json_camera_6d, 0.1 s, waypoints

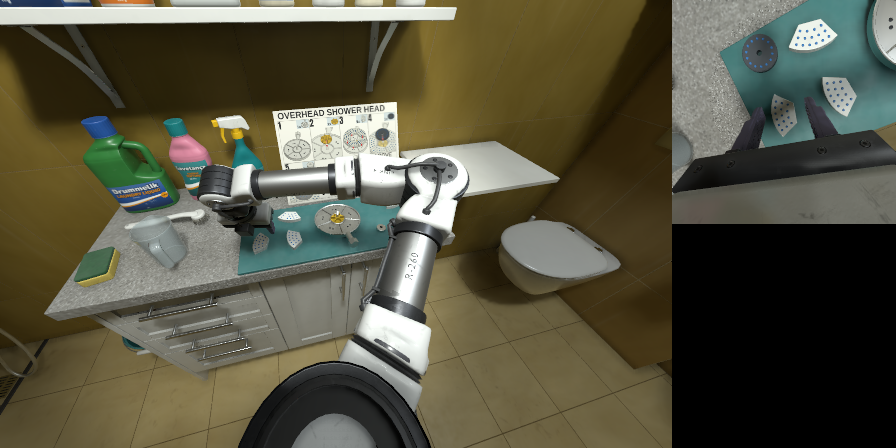R -208 14 611, 0 35 94, 100 0 0, 56. Camera 501, 0 -72 -70
{"arm": {"position": [-0.208, 0.014, 0.611], "rotation": [-0.002, -0.935, 0.353, 1.000, -0.001, 0.004], "gripper": 0.056}}

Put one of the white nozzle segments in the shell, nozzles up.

{"arm": {"position": [-0.213, 0.020, 0.613], "rotation": [-0.010, -0.934, 0.356, 1.000, -0.006, 0.013], "gripper": 0.056}}
